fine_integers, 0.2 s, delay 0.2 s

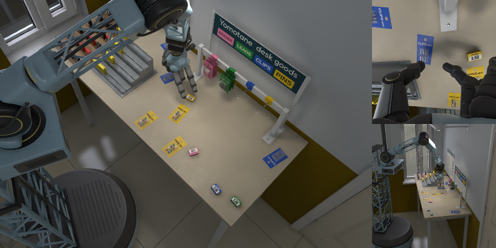R 659 255 920, 0 13 -99, 21 -97 -13, 43, tips 0 -34 176, 30 125 157, 0 32 179, -30 124 158. Base. Camera 303 -620 2087, 23 45 -86, 92 -39 4
65921,25463,91993,-29908,-3244,-142,4305,0,-3430,17618,3034,12469,15676,0,3205,17855,-3034,12409,15760,0,0,0

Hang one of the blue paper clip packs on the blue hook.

65108,29771,90184,-31677,-2072,736,4337,0,-3414,17620,3034,12464,15681,0,3197,17860,-3034,12622,15612,-11,-1,3
